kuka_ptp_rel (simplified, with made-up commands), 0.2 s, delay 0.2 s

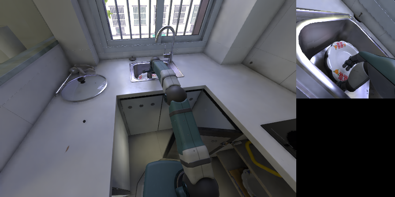R joints -17 57 40 54 0, 766 235 729, -13 -4 -99, 95 30 -14, 46, tips 15 17 125, 24 78 125, 6 78 125. Torso joints 319. Base. Head 6 46. Camera 21 181 1272, 69 7 -72, 10 -100 0

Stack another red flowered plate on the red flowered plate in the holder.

PTP_REL {A1 -0.01, A2 -0.08, A3 1.01, A4 -0.93, A5 0.01}
GRIP(45.8)
